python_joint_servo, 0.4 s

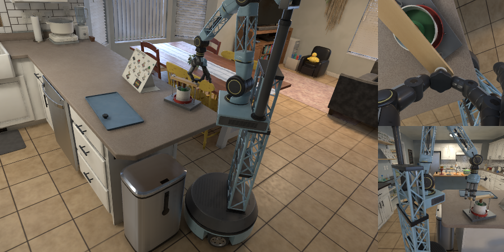R joints 32 3 -12 138 1 39 113, 347 -270 240, 1 0 -100, -92 -38 0, 31, tips 0 -29 175, 30 95 177, 0 25 177, -30 98 176. Torso joints 629. Base. Camera 249 1515 923, 6 -85 -52, -99 -13 10
arm.servo_j([0.556, 0.048, -0.206, 2.407, 0.017, 0.680, 1.975])
arm.gripper.move(0.031)
arm.move_thumb(0.000, -0.029, 0.175)
arm.move_index(0.030, 0.095, 0.177)
arm.move_middle(0.000, 0.025, 0.177)
arm.move_ring(-0.030, 0.098, 0.176)
torso.move(0.629)
base.move(0.000, 0.000, 0.000)

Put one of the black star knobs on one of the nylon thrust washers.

arm.servo_j([0.520, 0.053, -0.240, 2.404, 0.021, 0.672, 2.593])
arm.gripper.move(0.016)
arm.move_thumb(0.000, -0.015, 0.171)
arm.move_middle(0.000, 0.006, 0.171)
arm.move_ring(-0.030, 0.097, 0.176)
base.move(0.000, 0.000, -0.001)
